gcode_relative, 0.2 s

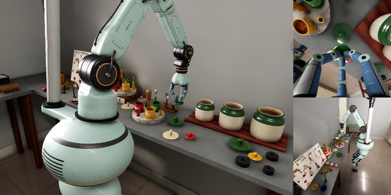R 413 -122 917, -1 0 -100, 22 -98 0, 9, tips 0 -14 145, 11 6 146, -10 5 146. Base. Camera -534 -571 1322, 77 53 -36, 58 -82 2

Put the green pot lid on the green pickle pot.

G91 G1 X15.7 Y52.1 Z13.6 A-0.2 B0.0 C6.5 S0.0
